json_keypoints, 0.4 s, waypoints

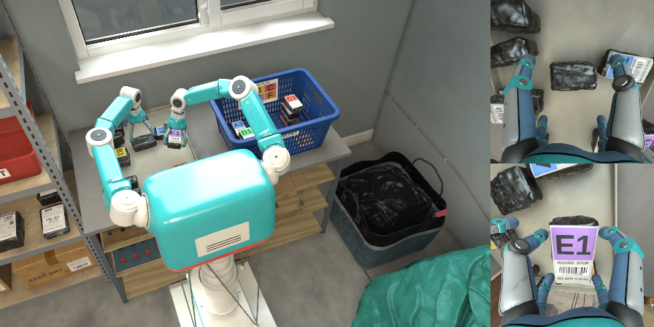R 512 9 122, -1 25 -97, -87 -48 -12, 97, tips 0 -53 124, 57 0 124, 0 57 123, -53 0 123. L 632 141 119, 10 -1 -99, 73 -68 8, 126, tips 0 73 123, 73 0 123, 0 -73 123, -72 0 123. Base. Camera -848 212 1447, 62 -25 -75, -37 -93 0
{"right": {"points": [513.0, -21.8, 237.9, 563.0, 37.0, 128.9, 461.5, -19.9, 114.7], "thumb": [0.0, -53.3, 124.2], "index": [57.3, 0.0, 123.6], "middle": [0.0, 57.4, 123.5], "ring": [-52.5, 0.0, 123.1]}, "left": {"points": [619.8, 142.0, 238.2, 685.1, 91.4, 124.5, 578.4, 190.6, 113.0], "thumb": [0.0, 73.1, 123.0], "index": [72.7, 0.0, 123.2], "middle": [0.0, -72.6, 123.1], "ring": [-72.4, 0.0, 123.0]}, "base": [0.0, 0.0, 0.000]}

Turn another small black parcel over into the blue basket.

{"right": {"points": [514.1, 21.8, 199.9, 550.8, 57.8, 80.1, 477.8, -13.9, 79.8], "thumb": [0.0, -44.1, 124.3], "index": [34.4, 0.0, 123.2], "middle": [-3.0, 33.4, 123.5], "ring": [-30.0, 0.0, 121.2]}, "left": {"points": [619.8, 141.0, 235.6, 685.4, 91.5, 121.7, 579.4, 191.3, 110.8], "thumb": [0.0, 73.0, 123.0], "index": [72.8, 0.0, 123.2], "middle": [0.0, -71.9, 123.8], "ring": [-72.5, 0.0, 123.8]}}
